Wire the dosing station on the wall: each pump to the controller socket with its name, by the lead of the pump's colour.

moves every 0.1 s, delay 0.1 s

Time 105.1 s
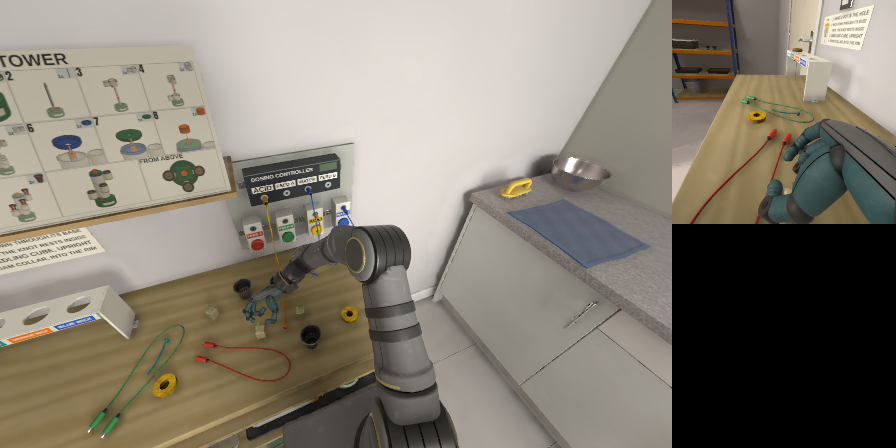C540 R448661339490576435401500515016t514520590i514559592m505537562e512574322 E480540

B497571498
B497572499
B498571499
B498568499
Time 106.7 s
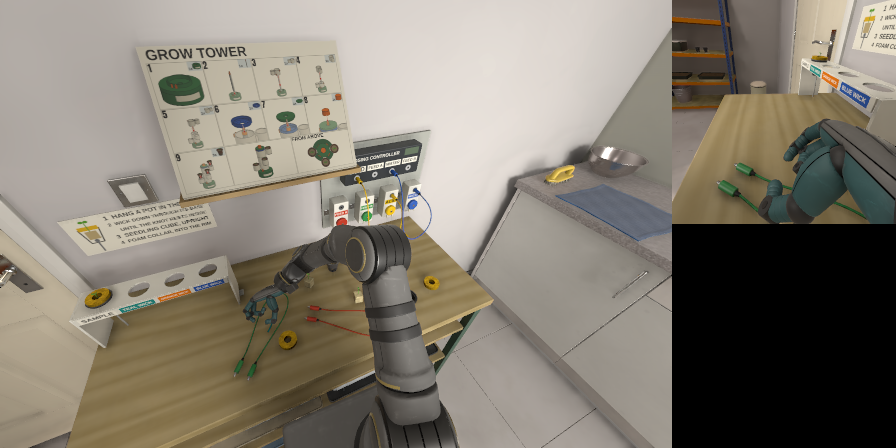C540 R448661339490576435401500515016t514520590i514559592m505537562e516574323 E480540

hold
hold
R499508492t500502500i500498500
R497517483500499500500i500498499
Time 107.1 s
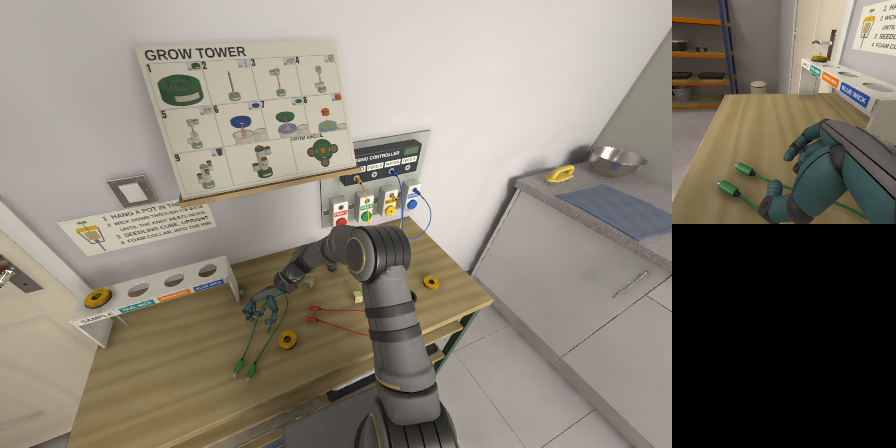C540 R448661339490576435401500515016t514520590i514559592m505537562e516574323 E480540

R495528473500498500500i500498500
R493535466t500502499i501497499
R492539462500498500500t500500501i500499500
R493540462500498500500t500500501
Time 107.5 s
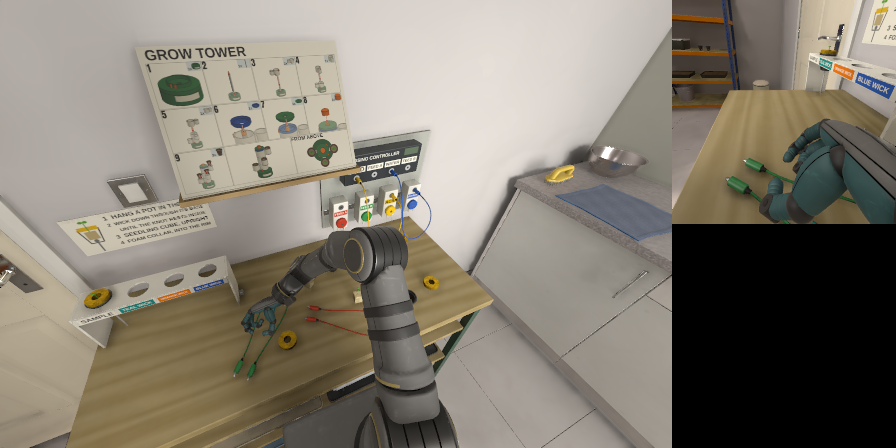C540 R446669331491576435401500513012t514522590i515556591m505537562e515578325 E480540

R494536467500498500500
R495531474
R497527483i500501500
R498523489t500500499
